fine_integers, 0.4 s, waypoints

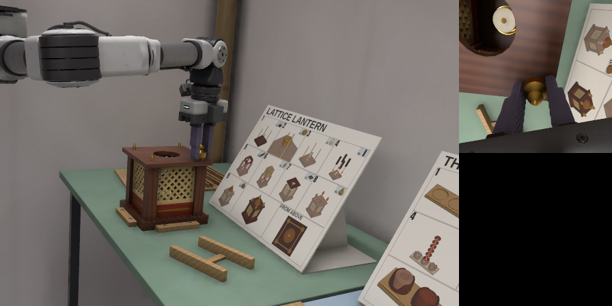R 654 -188 167, 0 0 -100, 93 36 0, 25. Base. Camera 160 -1197 420, 48 85 -22, 88 -47 9
65353,-18802,16682,-17701,-25910,-6,2464,0,0,0

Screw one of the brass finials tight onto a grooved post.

65355,-18800,16690,-27617,-14916,9,1872,-9,1,0
